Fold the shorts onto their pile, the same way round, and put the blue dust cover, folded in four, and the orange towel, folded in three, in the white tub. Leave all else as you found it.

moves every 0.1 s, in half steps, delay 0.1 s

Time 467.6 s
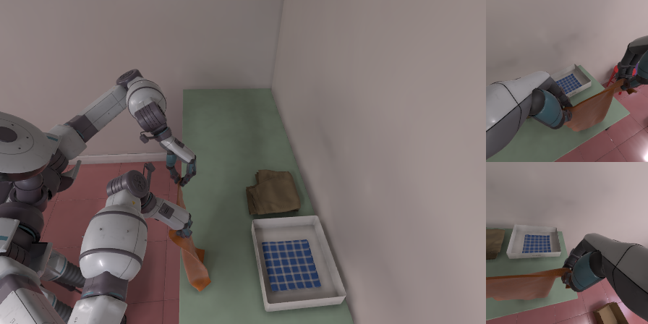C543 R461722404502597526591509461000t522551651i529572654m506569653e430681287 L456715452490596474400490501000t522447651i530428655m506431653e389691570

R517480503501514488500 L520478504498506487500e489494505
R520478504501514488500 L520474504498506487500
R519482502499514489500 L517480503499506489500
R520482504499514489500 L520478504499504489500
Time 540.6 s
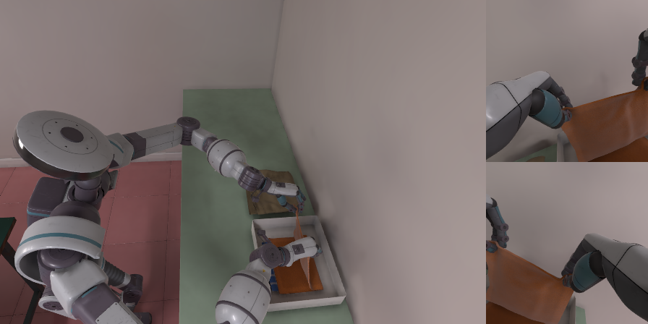C543 R580771413543584533587451510000t516545653i527561654m505564655e478734292 L575769466550585482413548489000t521447651i530428655m506431654e448744559

R477522498 L477522498
R475522499 L477522498
R480520496 L479520497
R483520497502500499500 L480520496
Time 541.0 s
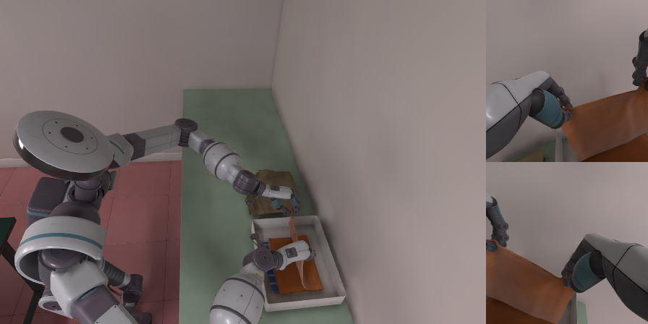C543 R575776413544584532586451510000t516545653i527561654m505564655e475738290 L570774465551584482414550489000t521447651i530428655m506431654e444748561

R486514498 L486514498
R490510498 L490512498
R495504498
hold
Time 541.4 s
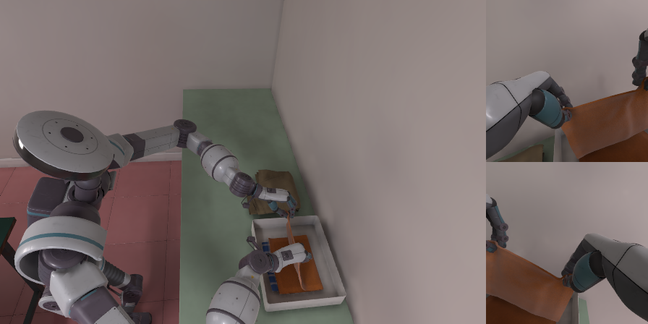C543 R573779412544583533586450510000t516545653i527561654m505564655e473740289 L567777465551584482414550489000t521447651i530428655m506431654e442750562

R500500500
L500500500
L500500500499500498500
hold
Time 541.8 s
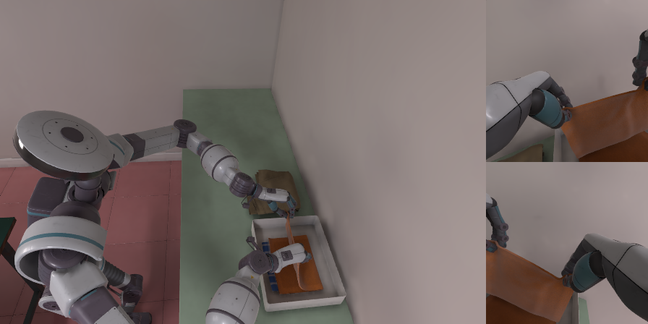C543 R573779412544583533586450510000t516545653i527561654m505564655e473740289 L567777465551584482414550489000t521447651i530428655m506431654e442750562

hold
hold
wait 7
R496500500499500498500 L496500500e499492503
R490500498 L490500498
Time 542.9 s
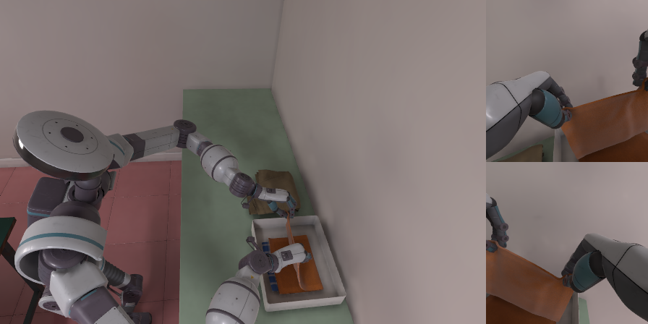C543 R572779412544583533586450510000t516545653i527561654m505564655e473740289 L567777465551584482414550489000t521447651i530428655m506431654e442750562

R486500498 L486500498
R481502498e493496490 L480502496501500497500
R479502497501498497500e492496488 L478500496
R478500496 L476500496
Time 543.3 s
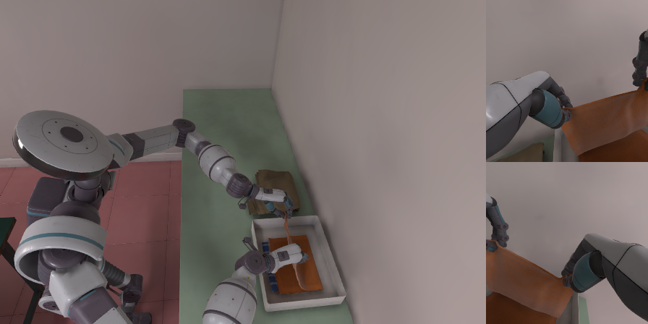C543 R569779412545583533586449510000t516545653i527561654m505564655e472740288 L564777464552583482415551489000t521447651i530428655m506431654e441750563

R476504496 L474504497
R476500496499500498500 L474500497501500497500
R474502497 L474502497
R476502496 L476502496
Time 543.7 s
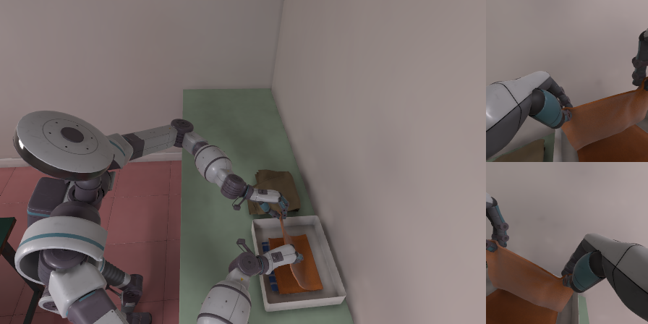C543 R564780411546582533585448511000t516545653i527561654m505564655e469741285 L558778464553583482415552489000t521447651i530428655m506431654e438752564

R477502498502500499500 L479502497499502498500e488498508
R480504496501500497500 L480504496e490498507
R485502496 L483502497e493500504
R490500498 L488500499502500499500
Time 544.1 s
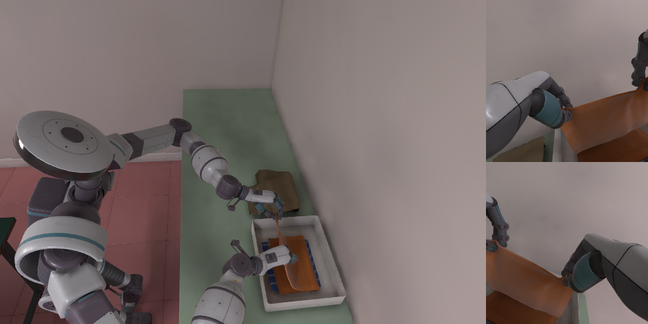C543 R559780411547582533584447511000t516545653i527561654m505564655e467742283 L554778463554582482416553490000t521447651i530428655m506431654e435752566

R496500500
L498502501500500500500
hold
hold
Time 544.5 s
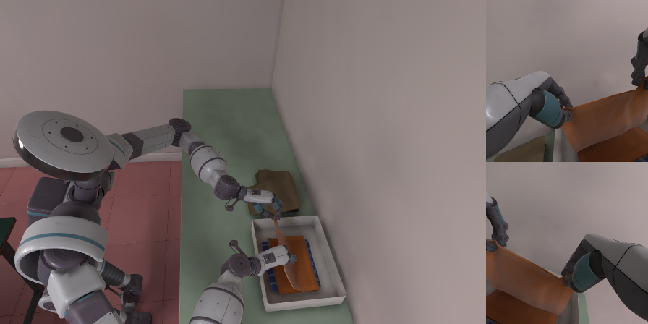C543 R558780411547582533584447511000t516545653i527561654m505564655e466742283 L553778463554582482416553490000t521447651i530428655m506431654e435752566

hold
hold
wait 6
R497504499 L499504498
R496510500500500504500 L497510499499500503500
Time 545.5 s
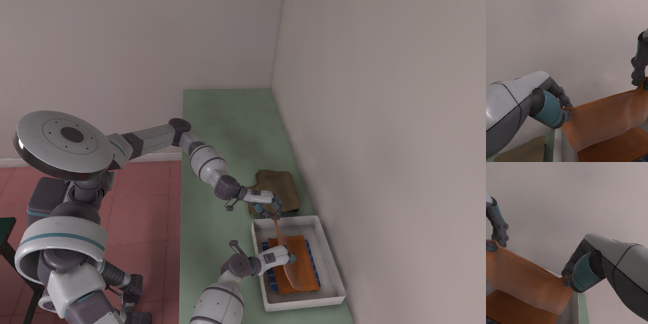C543 R558780411547582533584447511000t516545653i527561654m505564655e466742283 L553778463554582482416553490000t521447651i530428655m506431654e435752566

R495516498499500507500 L495516498499500507500
R496518500499500507500 L496518500498498510500
R497522499498500510500 L497520499499498512500
R500524500497500513500 L500522500499500512500
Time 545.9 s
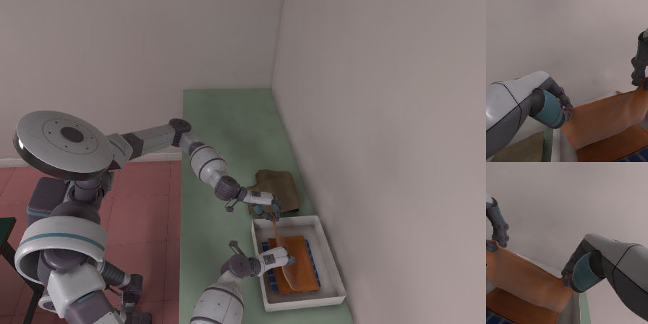C543 R557783410544583533586450511000t516545653i527561654m505564655e466742283 L552781463551584482414550489000t521447651i530428655m506431654e435753566

R503522501498500514500e510486506 L503520501498500514500
R505520502499500516500 L505520502497500517500
R511516499497500517500 L510518502497500517500
R511520499496500518500 L512520501497500517500
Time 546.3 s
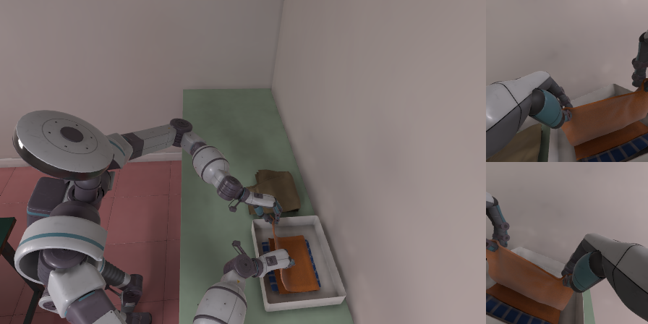C543 R557788411535588532591459511000t516545653i527561654m505564655e468740284 L552786463542589481409540488000t521447651i530429655m506431654e437751565

R514514502497500517500 L514514502497500517500e521482494
R517512503497500517500 L514510502499500516500
R517512503497500517500 L518510504499500516500
R521506501497500517500 L521510503497500517500
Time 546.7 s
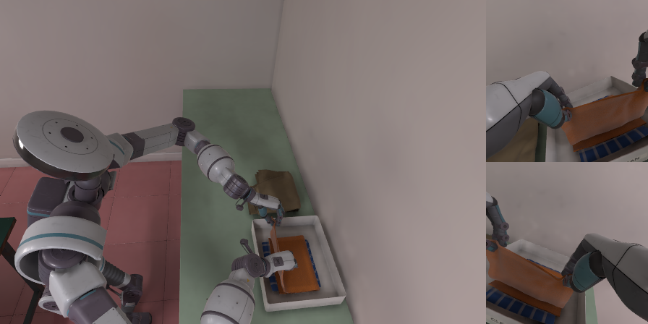C543 R560792411523592531595472512000t516545653i527561654m506564655e472738287 L554790463530593479405528488000t521447651i530429655m506431654e441748563

R521510503497500517500e521478519 L523510502497500517500
R522510504497500517500e522478521 L523510502497500517500
R521512503499500516500e522484521 L522512504499500516500
R521514503498500514500 L522516504498500514500
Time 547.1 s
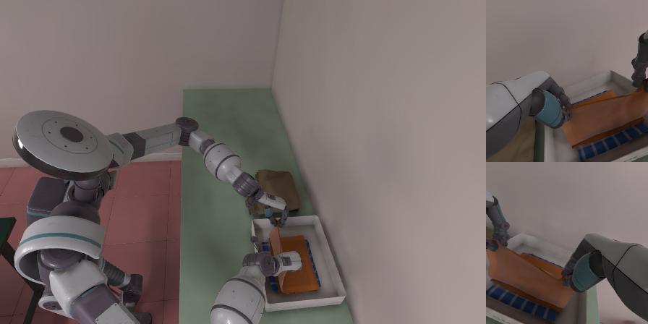C543 R564794411512595529598484512000t516545653i527561654m506564655e476734291 L558792463518596477402516487000t521447651i530429655m506431654e446746560

R523518502498500514500 L522516504498500514500
R526514503497500513500 L524514504498500514500
R524518504497500513500 L523518502499500512500
R522520504498500514500 L524518504499500512500e521492480
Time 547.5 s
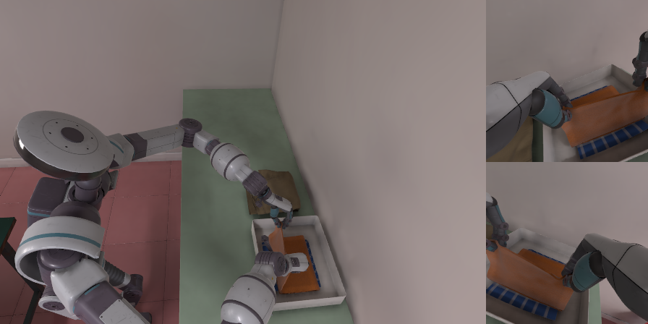C543 R568798412501596528599495513000t516545653i527561654m506564655e481732296 L563796464507597476401504487000t521447651i530429655m506431654e450745557

R524518504498500514500 L524518504499500512500
R524516504499500512500 L523516502499500512500
R521520501498500510500 L520522504499500512500
R521518503497500508500 L521516503497500508500
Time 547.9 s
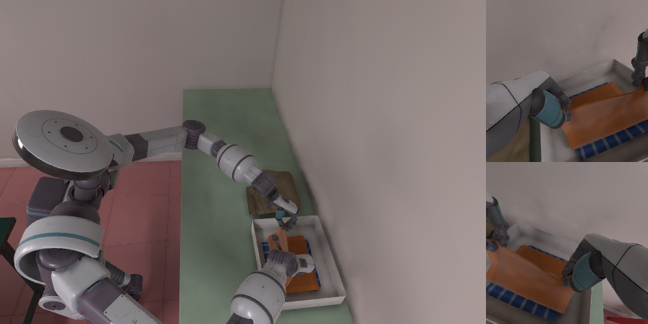C543 R573802412491596527599506513000t516545653i527561654m506564655e484732301 L567800465498597476401495488000t521448651i530429655m506431653e455744552

R521514503499500507500 L520514504499500507500
R515516504499500507500 L517516503499500507500
R512512501498500505500 L514512502500498504500
R509508500 L510508502500498504500
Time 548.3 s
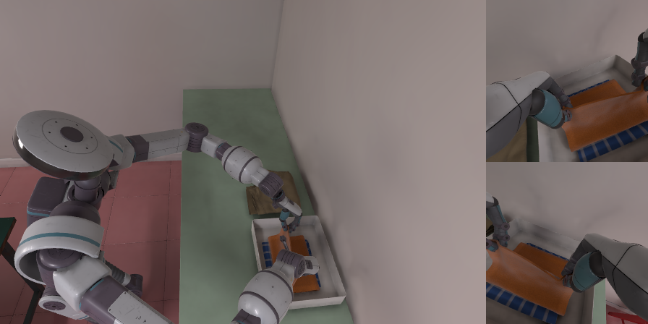C543 R577806413485595526598512513000t516545653i527561654m506564655e487733306 L571804465492596474401488488000t521448651i530429654m506431653e458745548

R504504500499500503500 L505504502
hold
hold
hold
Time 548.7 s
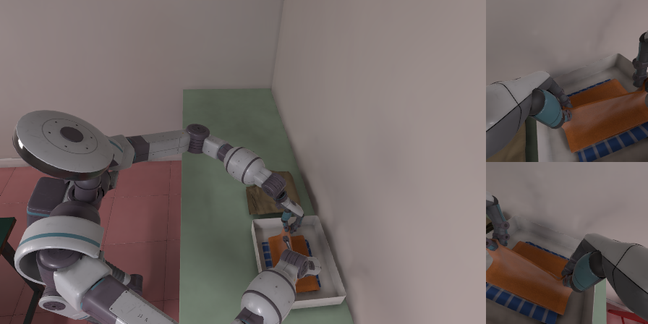C543 R578807413483595526598514513000t516545653i527561654m506564655e488734308 L573805465490596474402486487000t521448651i530429654m506431653e460745547

hold
R504504500 L503502501
R507506501501500502500 L507506501499500503500
R511512504500500504500e508498512 L512512501
R514514502 L514516502500500504500
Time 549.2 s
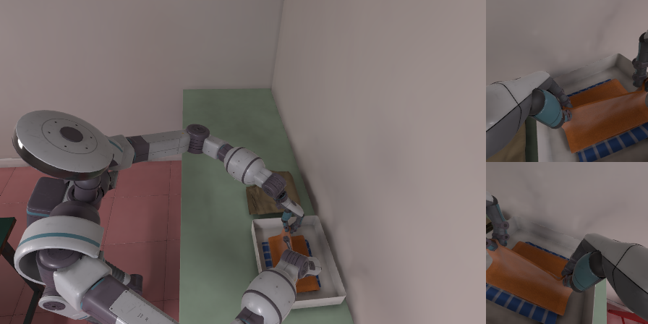C543 R579807413483595526598514513000t516545653i527561654m506564655e488734308 L573805466489596474402486487000t521448651i530429654m506431653e460745546

R519518502498502505500 L515518504500500504500e512498485
R520516504498502505500 L517516503498500505500
R517518503498500505500 L519518502498500505500
R516522501500500504500 L517524503501500506500
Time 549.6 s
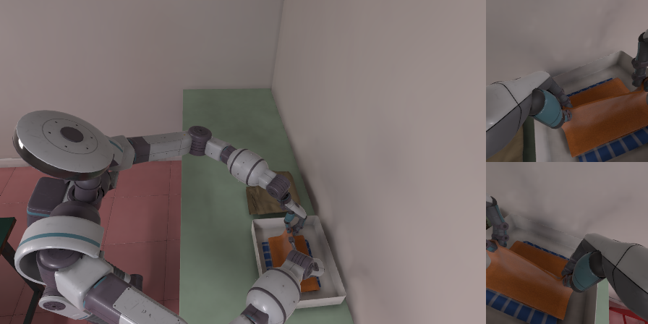C543 R582810414479595525598518512000t516545653i527561654m506564655e491734313 L577809466486595473402482487000t521448651i530429654m506431653e463745543

R519520502500500504500 L520520504500500504500
R519520502498500505500 L519518502500500504500
R517520503498500505500 L517520503500500504500
R518518504500500504500 L517520503500500504500
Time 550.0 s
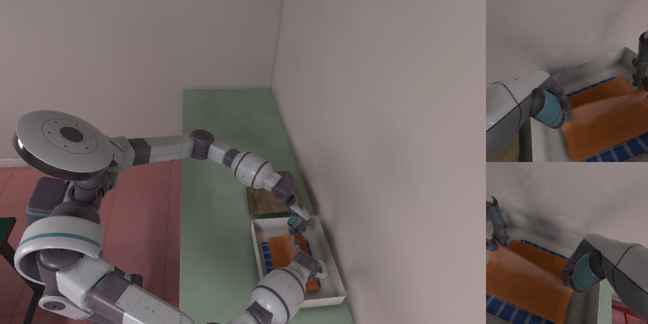C543 R586815414475594525597522512000t516545653i527561654m506564655e493737318 L580813466481595473403477488000t521448652i530429654m506431653e466747538

R519518502500502504500 L517520503500500504500
R519520502 L517520503500500504500
R519520502499500503500 L519520502499500503500
R517522503498500505500 L519520502499500503500
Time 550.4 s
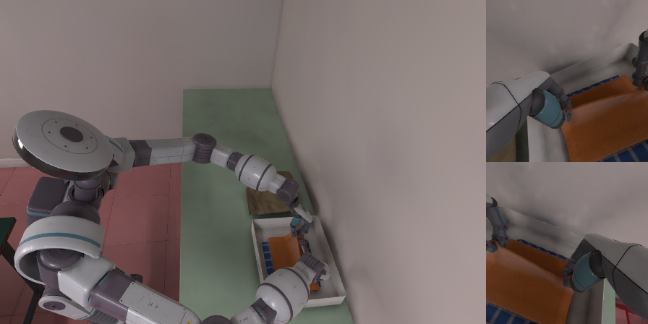C543 R590819415472593525596526512000t516545653i527561654m506564655e494739323 L584818467478594473404474488000t521448652i530429654m506431653e469749533

R515522504 L517520503500500504500
R517520503499500503500 L517520503
R516520501 L515520504501500502500
R516520501498500501500 L514520502
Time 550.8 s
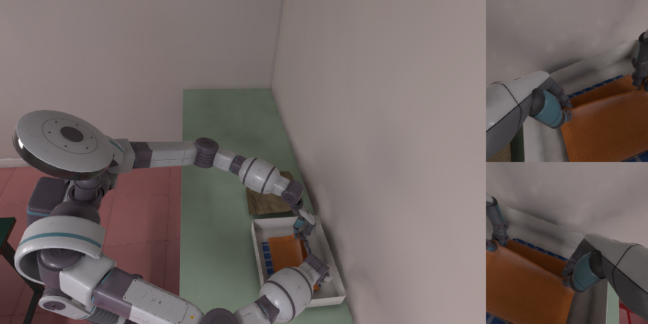C543 R593824415469592524595529512000t516545653i527561654m506564655e496742329 L588822467475593472405471488000t521448652i530429654m506431653e471750527

R513520503e507504523 L514518502
R511518504e508504521 L513518503500500500500
R509514500501500502500e504506516 L510514502
R507510501 L507510501
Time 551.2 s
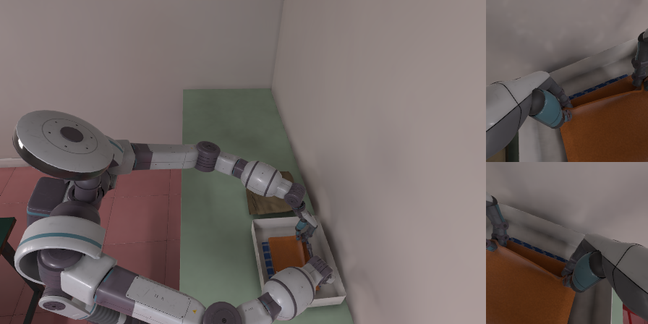C543 R596828415468592524595530512000t516545653i527561654m506564655e497743334 L590826468474593472405470489000t521448652i530429654m506431653e473752523

L504504500500498500500
hold
hold
hold
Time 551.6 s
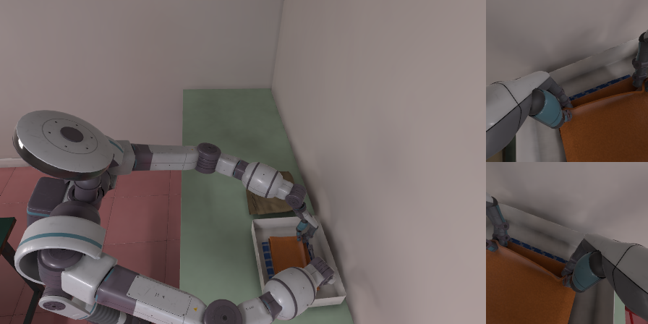C543 R597829416467591524594531512000t516545653i527561654m506564655e497744336 L591828468474592472405470488000t521448652i530429654m506431653e474752521

hold
R504502500 L504500500501502502500
R509500500 L508500503
R510500502498500501500 L510500502
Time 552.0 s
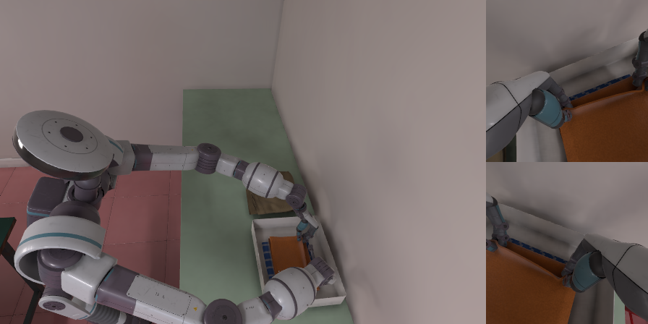C543 R597829416468591524595530512000t516545653i527561654m506564655e497744336 L592828468473592473406469489000t521448652i530429654m506431653e474752521

R505500502 L507500501
Rt508521493i502489495m501495497 L503498501t502487495i499512495m500504498
R497498499t506512498i503498499m500499499 L498498501t501499499i499505498m500501500e501492506
R497496499501500497500t506502500i502507500m500506500 L496496500t501509501i499498500m500496501
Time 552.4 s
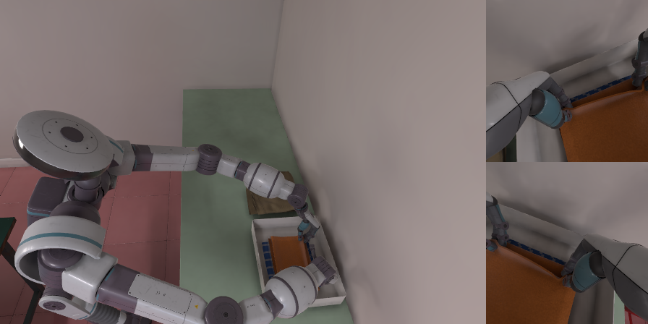C543 R598829416467592523594531512000t516545653i528562654m506564655e498744338 L593828468473592473406469489000t521448652i530429654m506431653e475752519

R497496499t506503500i501506500m500503499 L496496500t501508502i500499500m500497501
R496498500t506499500i501508499m500505499 L497498499499500498500t501511502i500495501m500493501
Rt504500500i501504500m500502500 L497500499t500505501i500498500m500497500
R502500499500500496500t502496500i501507500m500504501 L500500500500500496500t500505500i500496500m500496500
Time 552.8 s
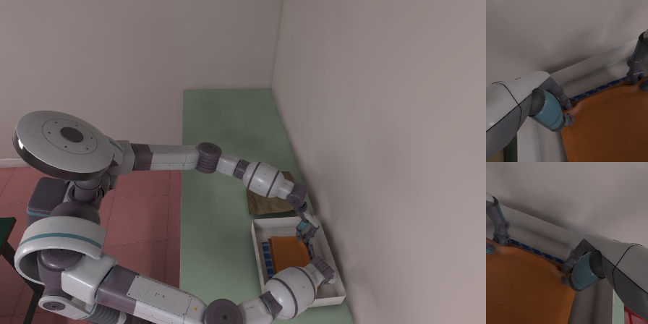C543 R598829416468592524595530512003t522546653i530570654m506570654e498744337 L592827468474593472405470489012t522459653i530426655m506426655e475751521

R504498500501500493500t499497500i500502500m500502500 L504498498501500493500t500500499i500499500m500499500
R506498499502500490500t498494500i499504500m500505500 L506498499500500491500t500503500i500496500m500496500
R507500501503500492500t498493500i499504500m500507500 L509498500502500490500
R510500502501500493500 L509500504501500493500m500498500
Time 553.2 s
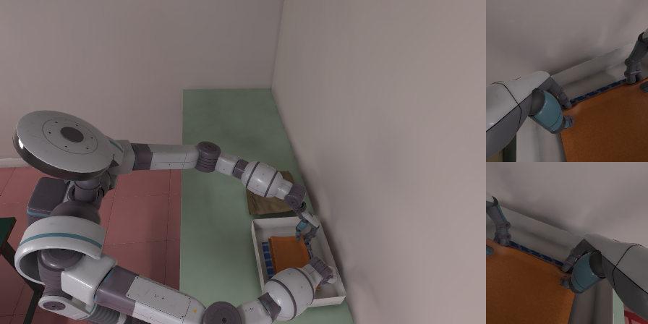C543 R599829416474593524596524512013t522542653i530575654m506574654e497744335 L593827468479594473404475489018t522461653i530423654m506422654e474751523

R511500504501500493500t500499500i500500501m500501500 L511500504501500493500
R511500504500500491500t500498500i500502500m500502500 L511502504501500493500t500502500i500498500m500499500
R509500500502500490500 L509500500502500490500
R507496501502500490500 L509496500501500488500t500501500i500499500m500499500
